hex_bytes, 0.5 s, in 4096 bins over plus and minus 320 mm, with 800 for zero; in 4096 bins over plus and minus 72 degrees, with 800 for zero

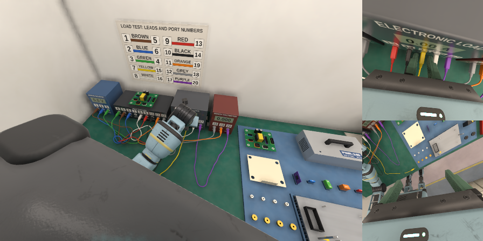R 339 123 117, 0 100 0, 89 0 -46, 110. L 34 561 495, 10 85 52, 98 1 -22, 24. Base. Head 28 47. Camera 616, 0 73 68, 100 0 0

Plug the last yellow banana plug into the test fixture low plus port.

80080080080080080000068C8F76527027FA9ACC88800800800800800
